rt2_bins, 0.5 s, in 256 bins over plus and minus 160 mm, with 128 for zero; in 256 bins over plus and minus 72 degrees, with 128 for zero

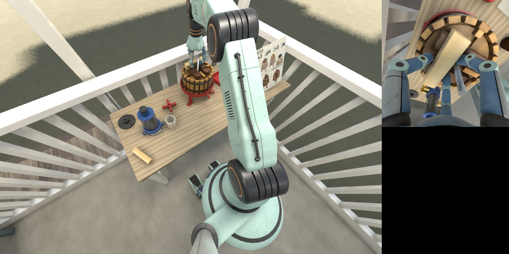R 589 -214 230, 0 -1 -100, -100 -1 0, 47, tips 0 -34 147, 25 17 146, -25 17 146. Base. Camera 28 175 714, 39 -25 -89, -54 -84 0

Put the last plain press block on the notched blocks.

0 128 128 130 128 128 128 151 128 129 128 128 127 128 127 128 129 128 128 128
